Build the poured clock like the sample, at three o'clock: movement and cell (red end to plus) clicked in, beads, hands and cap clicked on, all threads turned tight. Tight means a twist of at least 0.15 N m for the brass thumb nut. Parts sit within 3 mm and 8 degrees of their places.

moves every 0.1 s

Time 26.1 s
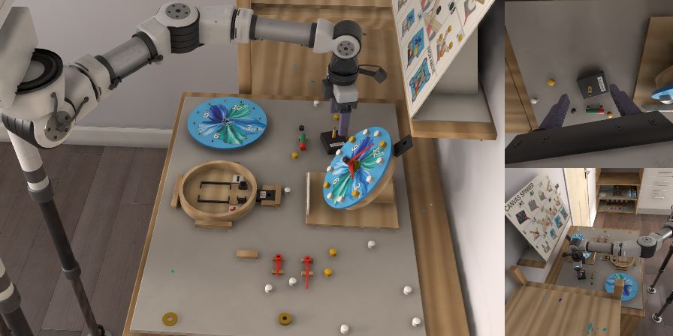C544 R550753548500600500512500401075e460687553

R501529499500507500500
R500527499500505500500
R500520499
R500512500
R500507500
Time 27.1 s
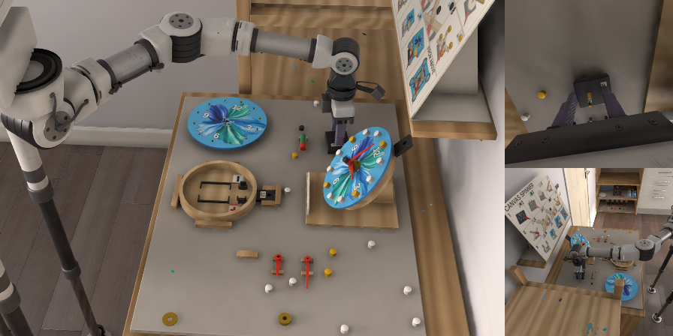C544 R550763548500600499505499400039e460693552

R500508500501500500461
hold
hold
hold
hold
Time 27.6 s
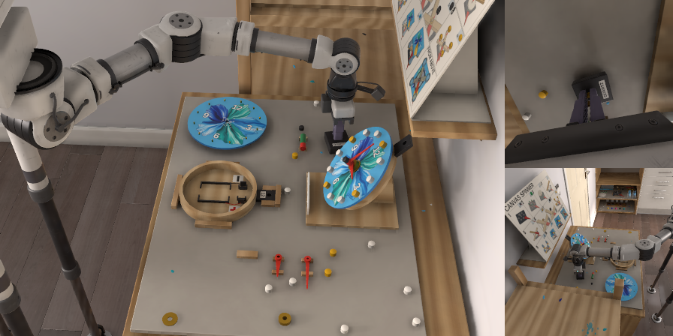C544 R550763548500600500505500400006e460693552

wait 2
R500508500500499500540
R500508500500499500540
R500508500500500500540
R500508499500500500540
R500508499500500500540
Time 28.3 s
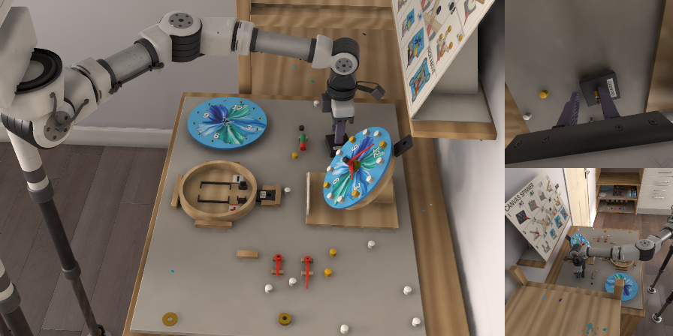C544 R550763548501600500505500400042e460693552

R500508499500500501532
hold
hold
R500503498
R500494498
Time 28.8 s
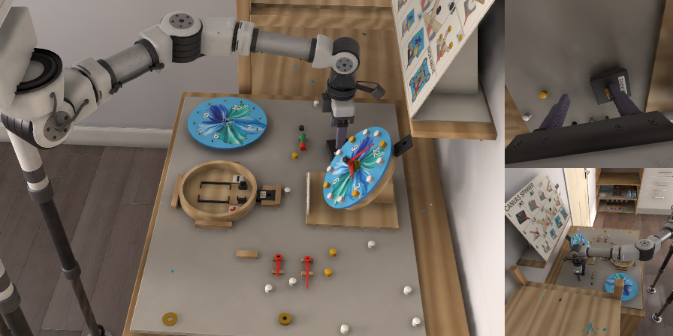C544 R550763548500600499505499400074e461693552

R500483499
R500471501
R499470500
R500476500
R500485500
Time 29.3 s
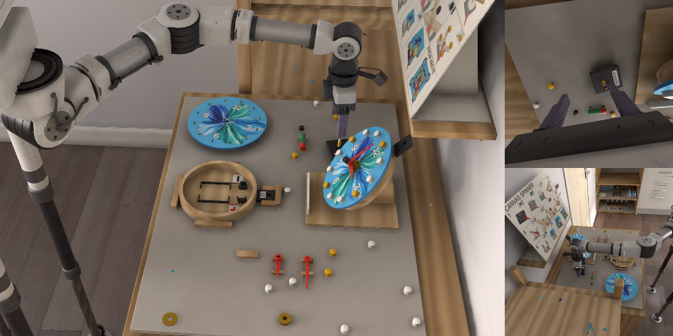C544 R550752548500600500505500400074e460687552

hold
R500498500
hold
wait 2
R500496499499507499500
R501493497497516499510
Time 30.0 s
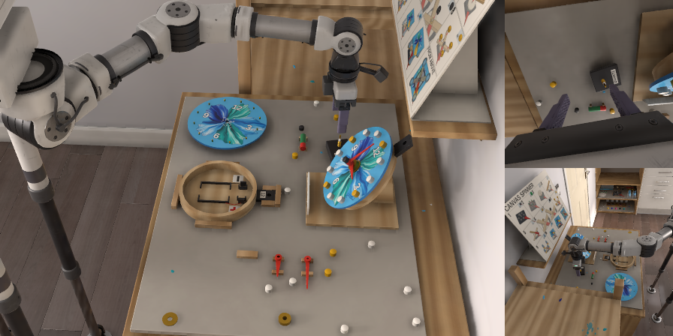C544 R550750548500600499502499400074e460686552

R501492496495529498500
R502495495494538497500
R502497494493543496500
R502499494493544494500
R502501494493545493500
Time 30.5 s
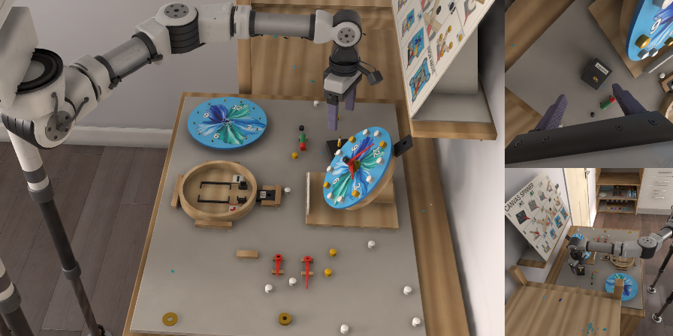C544 R551747545502599488442491419084e459688553

R502501494494544492500
R502502493494542491500
R502504494495539491500
R501507496496530492500
R501508497497519495500
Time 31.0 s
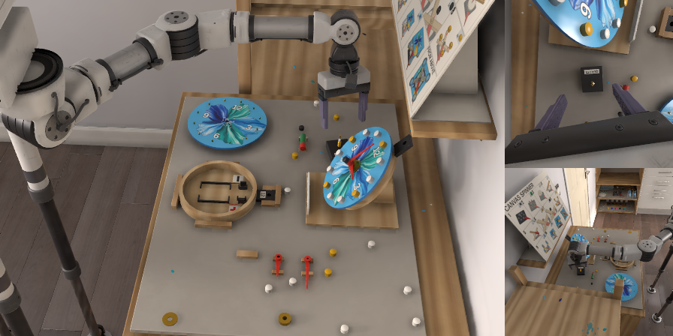C544 R552748542504597476403498475084e459693553

R500506499499509498500
R501501500500503499500
R500500500
hold
hold
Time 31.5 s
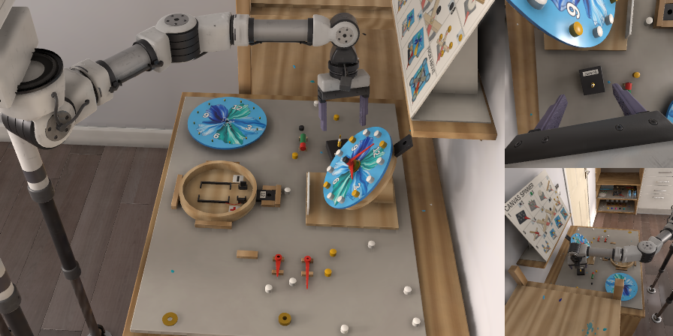C544 R552750542505597474401500483084e459694554

hold
R498494497500501500490
R496490494500502500500
R495497493500502500500
R496508495500502500500
R498510497
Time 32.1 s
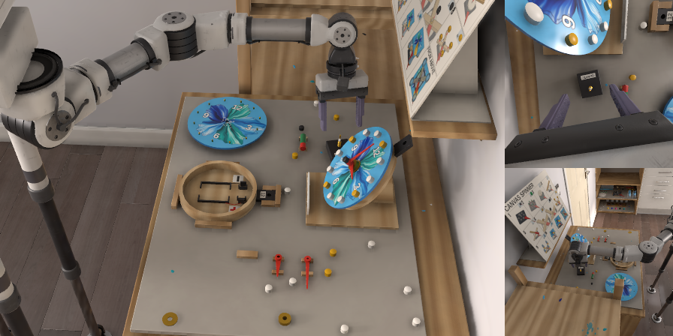C544 R550749540504597474401500485074e458694555

hold
hold
hold
hold
R500508499
R500517498
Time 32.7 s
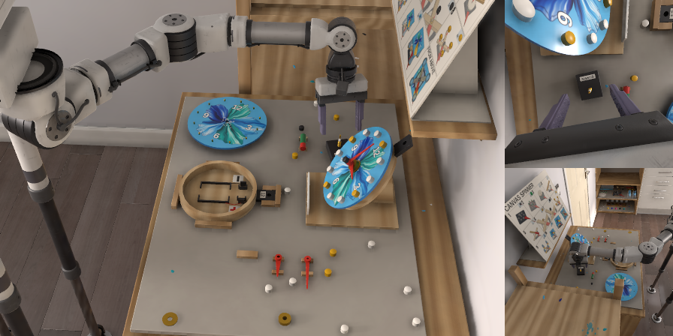C544 R550752539504597474401500486074e457695555

R500526497
R501529496
R501525497500501500500
R500518498
R500510499
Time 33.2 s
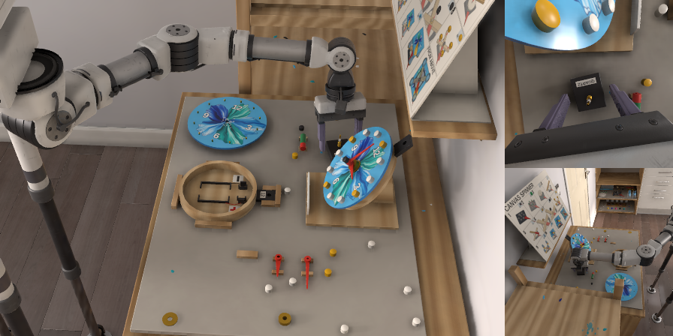C544 R550763538504597474401500487074e458701554

R500506499
R500503499
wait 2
R500500500500500500460
R500500500500500500460
R500500500500500500460
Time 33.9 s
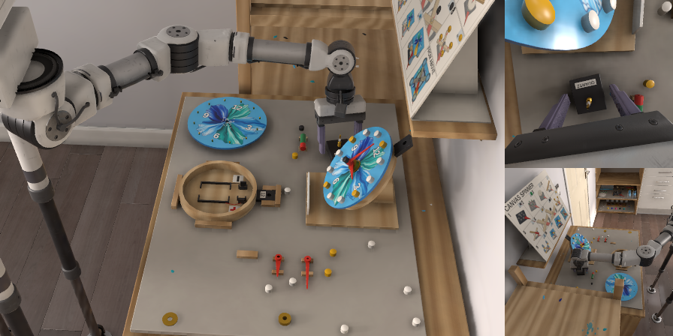C544 R550765537504597474401500487074e458701554

hold
R500500500500500500460
R500500500500500500460
R500500500500500500490
R500500500500500500490
R500500500500500500490
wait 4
R499489500
R495478500501502500500
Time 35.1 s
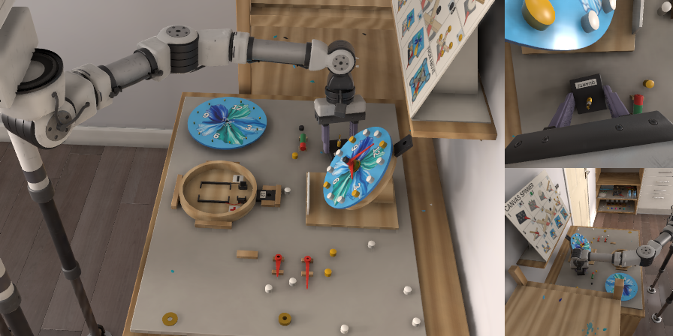C544 R550764537504597474401500487053e458701554

R483470500502510499500
R469471500503518499500
R456478501504525499500
R449487501504530499500
R445495499504533499500
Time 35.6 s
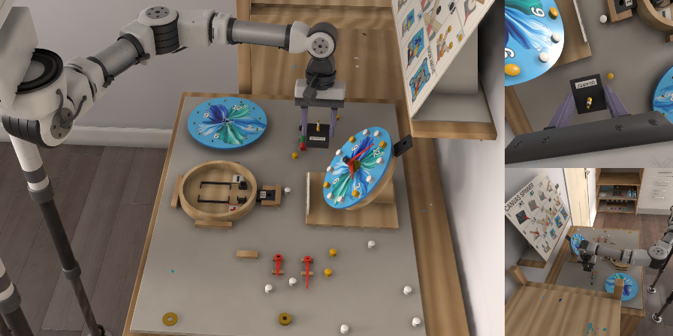C544 R534752537499598480402503519053e445694563

R443499496504534500500
R443500491503535501500
R445500486502537502500
R448501479502537502500
R450501473501537503500
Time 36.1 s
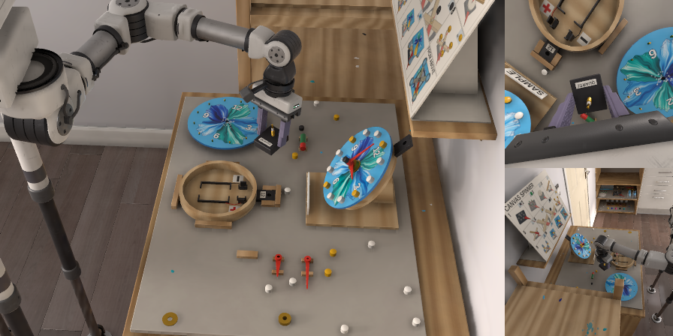C544 R506751532488599489431500572053e429692571

R453501467500536504500
R456501463500535504500
R460502461499534504500
R462504462498532505500
R466509465498529505500
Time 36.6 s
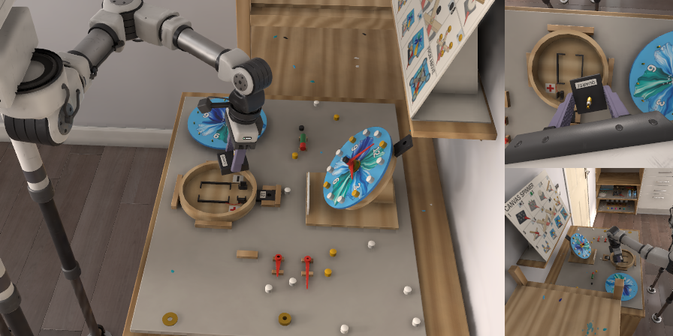C544 R485752514478598498484498599053e427691572

R471515470498524505500
R482518481498515503500
R492517492e503513498
R499511499500501500500e501510499
hold
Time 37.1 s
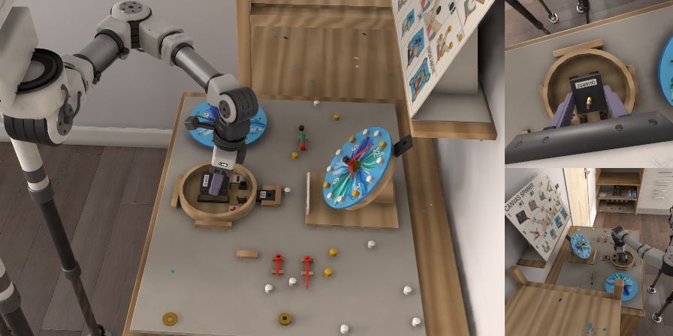C544 R476759505474597502507500600053e430696571

hold
hold
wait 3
R499501498499500501500
R498503496499500502500
R498504497
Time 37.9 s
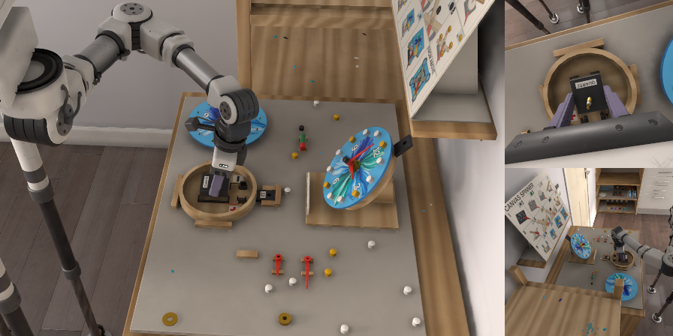C544 R476760505473596501507501600053e431697570

R499503499
R500504500
R500505500
hold
hold
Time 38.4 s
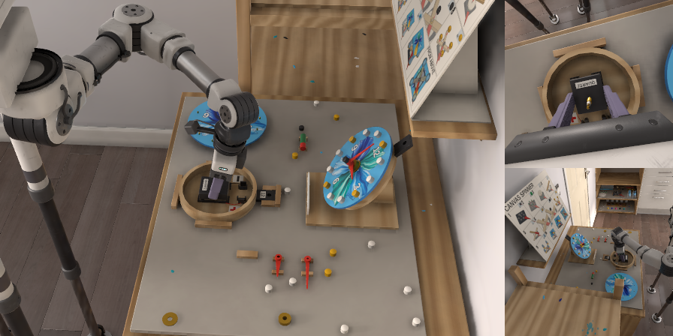C544 R476761504473596502507500600053e431697570

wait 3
R500500499499501500500
R500499499
R500500499
R500502500
hold
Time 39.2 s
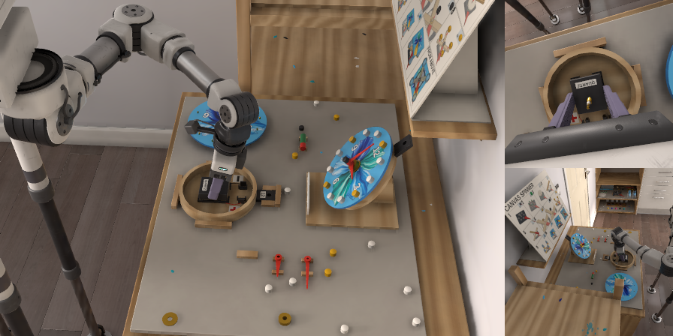C544 R476761504473596501508501600053e431698570

hold
R500503500500500500500
hold
hold
R500500500
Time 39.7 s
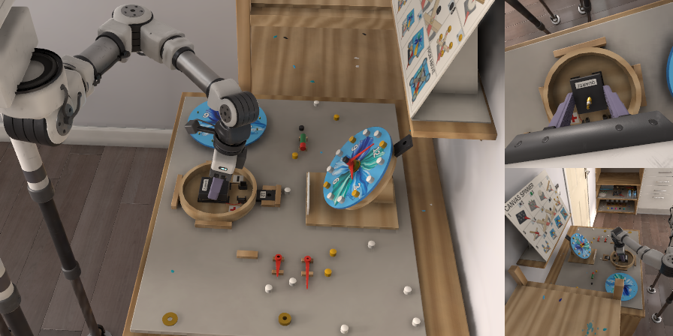C544 R476762504473596500508502600053e431698570

R500499500502499499500
R500500500
R500502500
R500503500
hold
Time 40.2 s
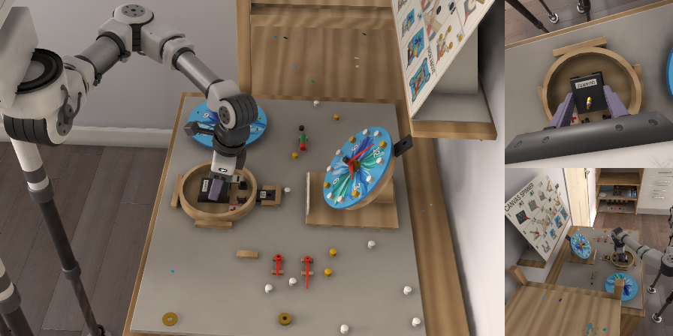C544 R476762504474596502508500600053e431698570

hold
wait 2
R500504500
R499508500
R499510500
R499513500
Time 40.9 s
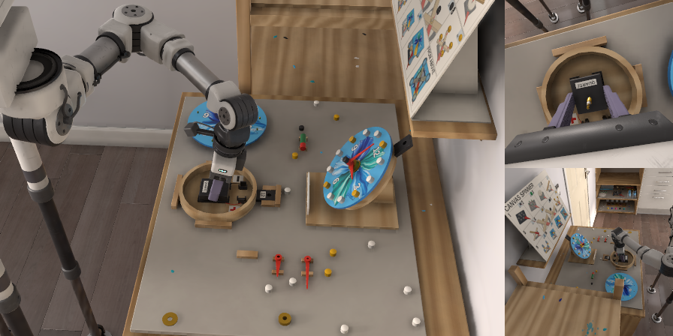C544 R476763504474597502508500600053e431698570

hold
hold
R499508500
R499503500
R500500500
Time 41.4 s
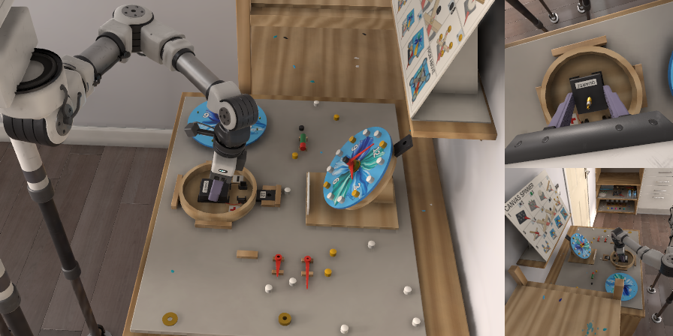C544 R476763504474596501508501600053e431698570

R500497500
hold
R500497500
hold
hold
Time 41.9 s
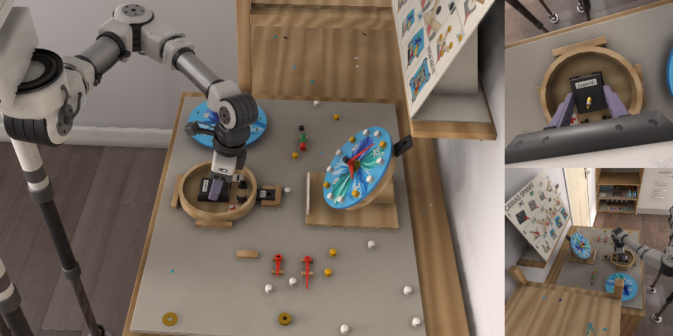C544 R476762504474596502508500600053e431697570

hold
R500501500
R500502500500500500511
R500502500
hold
hold
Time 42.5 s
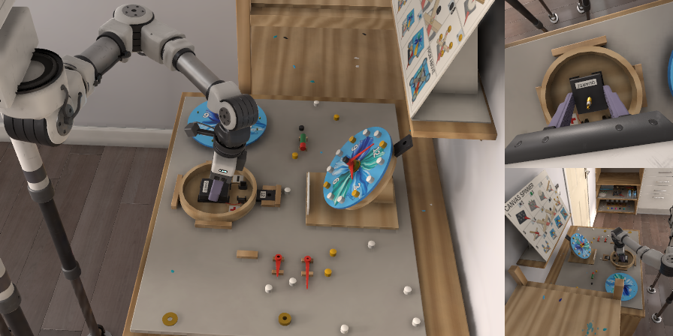C544 R476763504474596502508500600055e431698570

hold
hold
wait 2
R500489500
R500477500
R500469500
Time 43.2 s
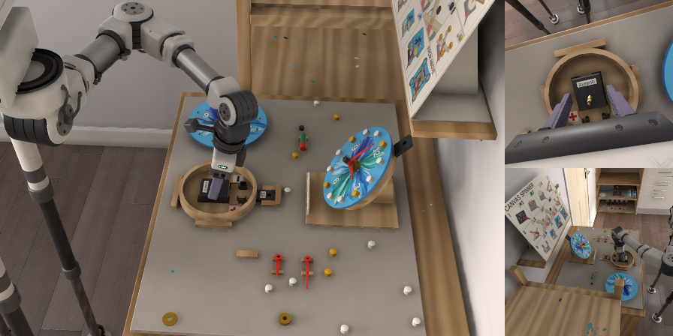C544 R476758504474596502508500600064e431695570

R502470502500498500462
R514477511502489498500
R527485521505478496500
R538492529507469494500
R543497533507464493500
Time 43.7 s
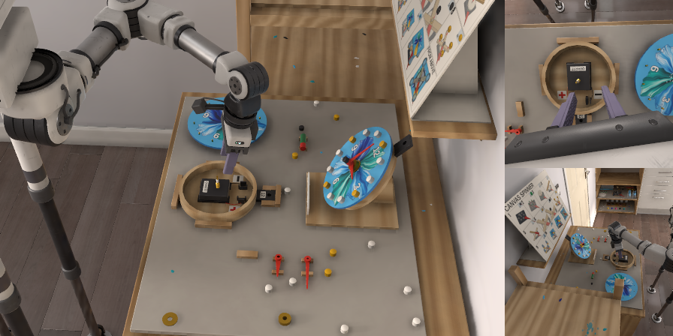C544 R485748512478598501481495598039e431688570

R546499536507462493500
R547500538506461493500
R548501538506460493500e508502497
R548501537505460492500e510503496
R548503536504460492500
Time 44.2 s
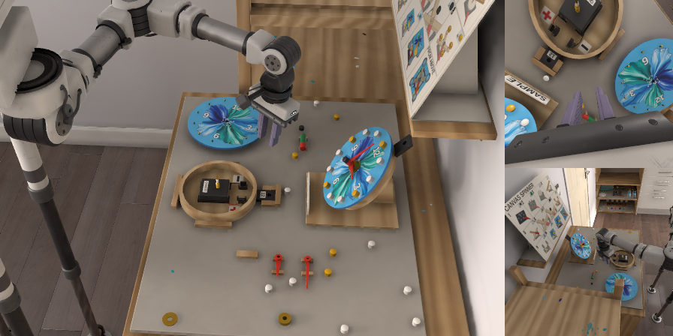C544 R509748530489599500423491563026e434687569

R546505535503461493500
R542513533501464493500
R537520529501469494500
R525523519501480496500
R513520508500490498500
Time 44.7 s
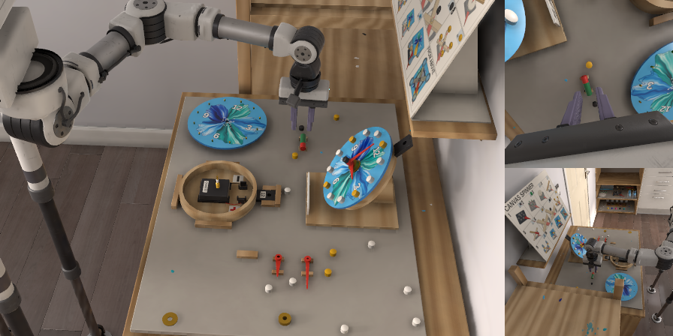C544 R528755546499600500401499511026e441691566

R504513502
R501505501500499499500
hold
hold
hold
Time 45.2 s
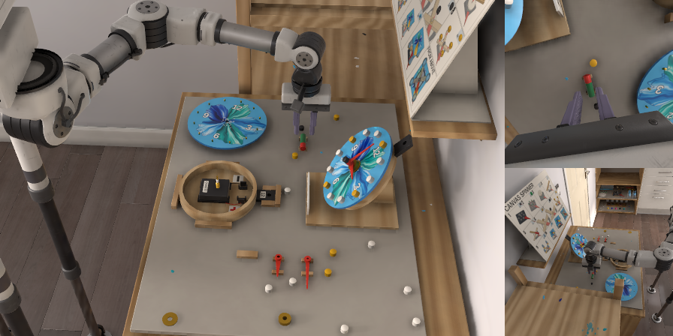C544 R529758546500600500400500507026e441693566

R499508498
R498516497
R498520497
R500516499
R500510499
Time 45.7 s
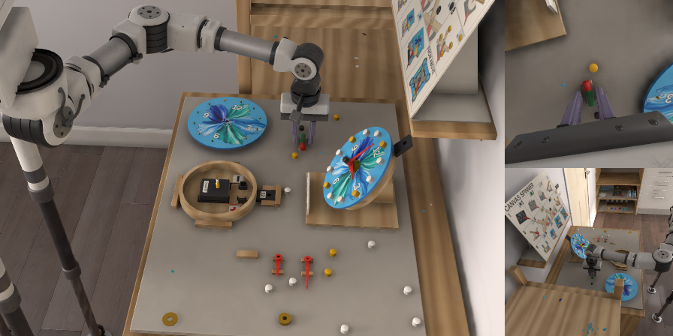C544 R529765545500600500400500508026e441696566

R500506500
R500503500
hold
hold
R500500500500500500474
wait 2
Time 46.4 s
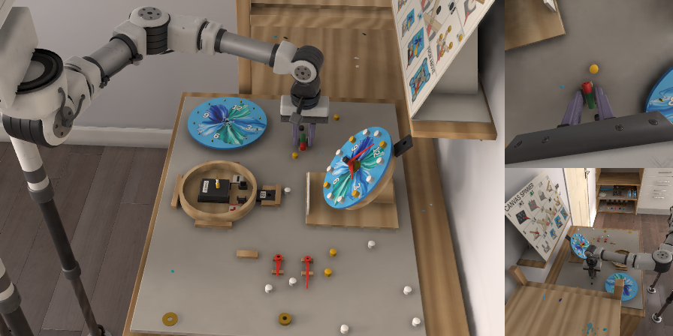C544 R529766545500600500400500508017e441697566

hold
hold
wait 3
R499489499
R497478497
R489471488
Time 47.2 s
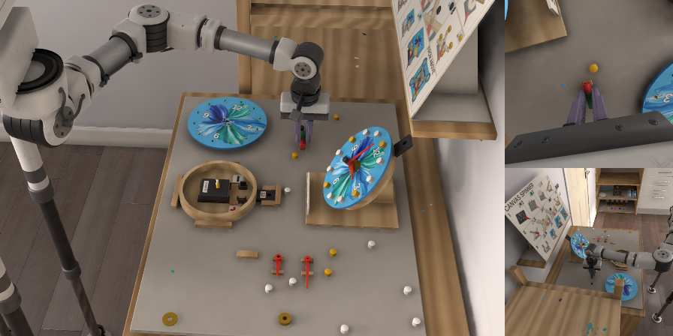C544 R528762545500600500400500508013e441695566

R479473477
R471481467
R466489461
R463496458
R462499457e488500505
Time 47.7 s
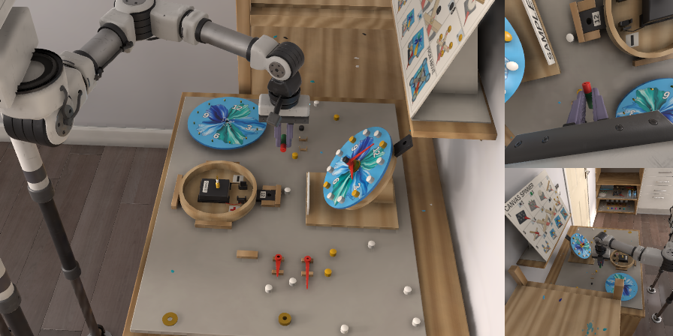C544 R514754529500600500400500508013e434689569

R462500457e492502503
R463501457e495501502
R464502459e498502501
R466505462e502502499
R475507472
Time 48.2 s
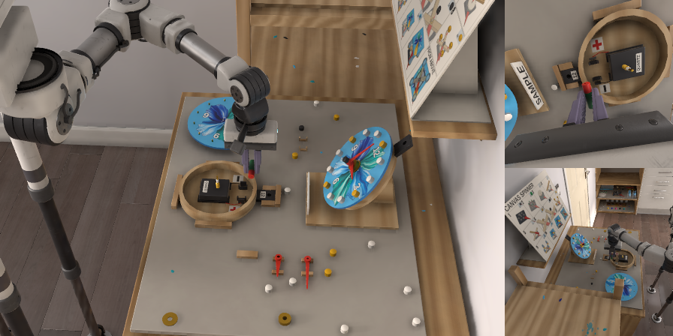C544 R496754508500600500400500508013e431690570

R484509482
R493506492
hold
hold
hold
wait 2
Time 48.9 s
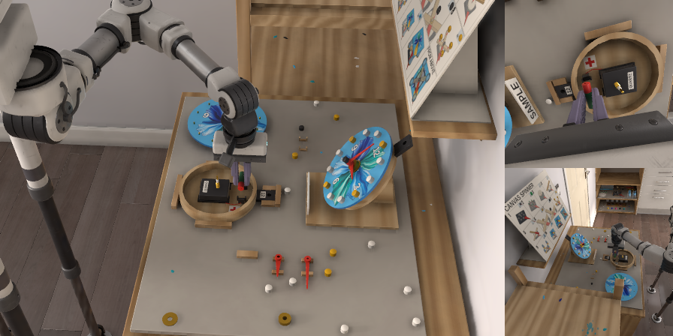C544 R492756503500600500400500508013e432691570

hold
R500506500
R501511500
R501512500
R501510500
R500509500e500509500
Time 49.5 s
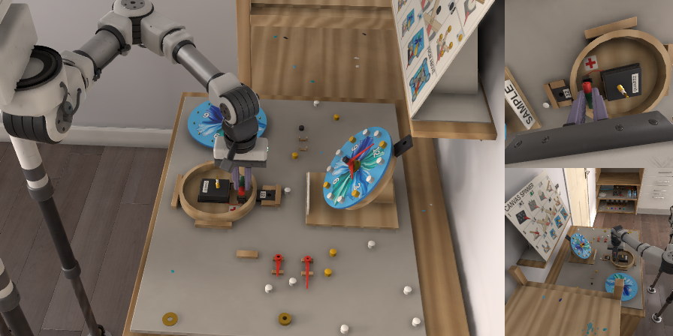C544 R492761503500600500400500508013e432693570

R500508500
R500508501
R500507501
R500509501
R500511501
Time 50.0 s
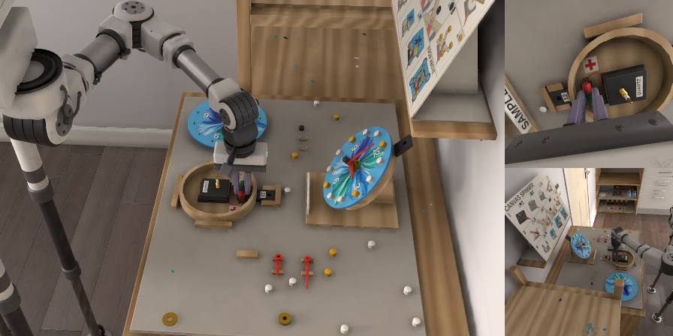C544 R492764503500600499400500508013e432696570

hold
hold
R500505501
R500502501
R500500501
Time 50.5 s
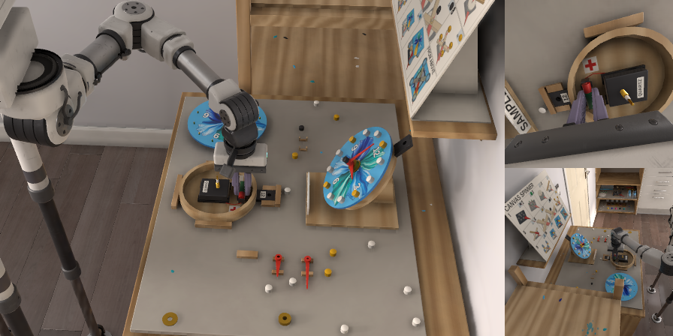C544 R492764503500600499400500508013e432696570

R500498501
hold
R500498500
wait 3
R500500500
R500502500500500500510
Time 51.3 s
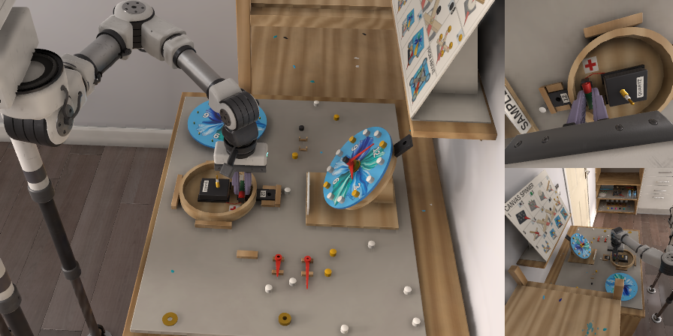C544 R492764503500600500400500508013e432695570

R500502500500500500508
hold
hold
hold
hold
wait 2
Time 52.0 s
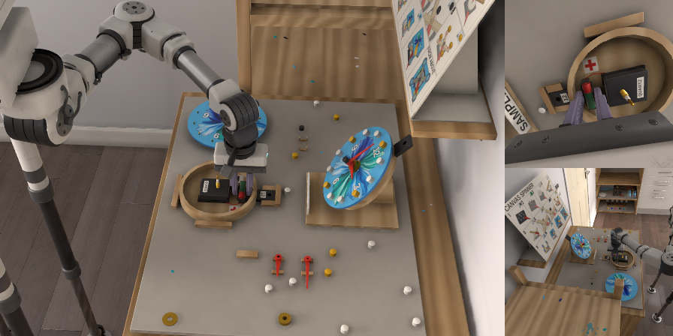C544 R492764503500600500400500508021e432696570

R500489501
R499479504500497499509
R495475517498486498500
R491479532495474498500
R488486546492464498500
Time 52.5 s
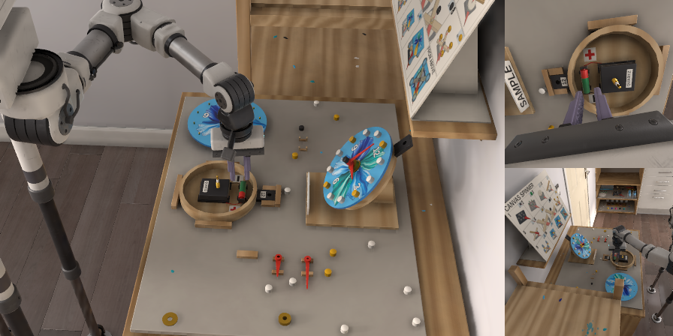C544 R490756509502600497401502490025e423692573

R486492552491458498500
R484497555490455499500e431514508
R484499556489454500500
R484500557488454501500
R484500557488454502500
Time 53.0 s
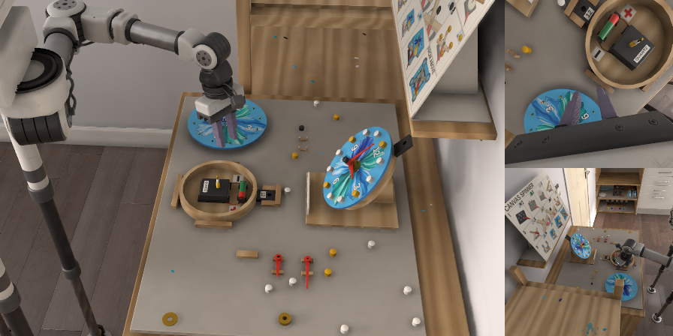C544 R482754537511598484437494423030e390698576

R484500556487455504500
R484500556486456505500
R484500556485456506500
R484500555484457507500
R485501554484459508500
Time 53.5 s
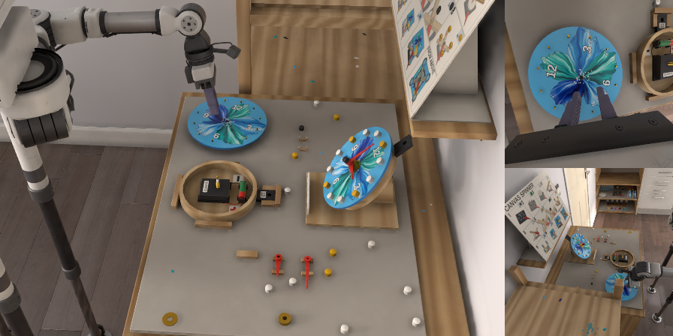C544 R474754565520594471510469406030e372701572

R486503550485462508500
R489506538488471507500
R493508524492482505500
R497506511497491502500
hold
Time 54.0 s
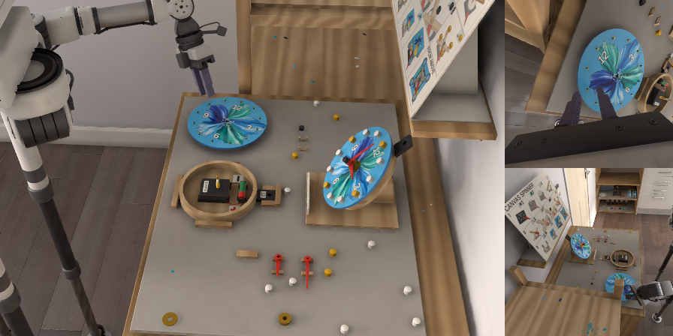C544 R469756582526590464552456427030e370703571

R500500500500500500500
hold
hold
hold
R500507498e500508499
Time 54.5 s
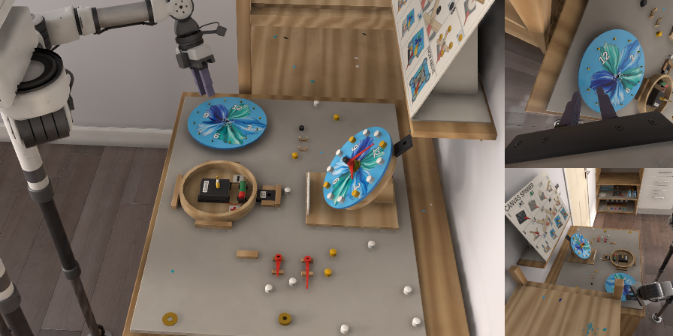C544 R469756582526590464552456427030e370703571

R500515497
R500518497
R500514499
R500510499
R500506499
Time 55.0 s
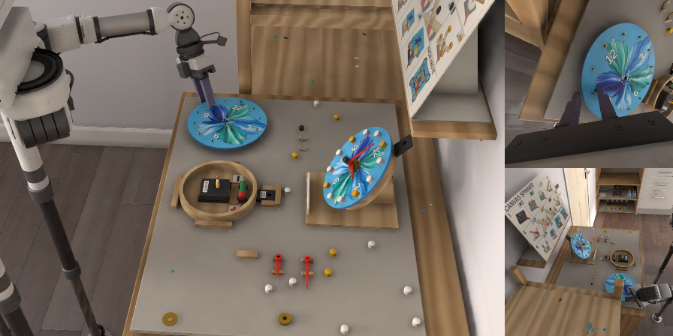C544 R469763580526590464552456427030e370707570

R500503500
hold
R500500500500500500470
hold
hold
hold
